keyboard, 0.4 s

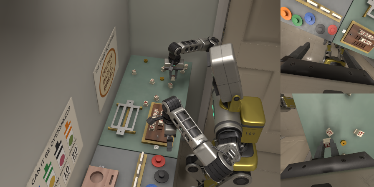R 177 1308 1425, 0 100 1, -100 0 7, 19. L 108 1139 848, 0 100 0, 4 0 100, 110. Base. Camera 1382, -1 71 70, 100 2 0

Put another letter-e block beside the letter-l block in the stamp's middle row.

R> a26 r5 s94 e3 x19
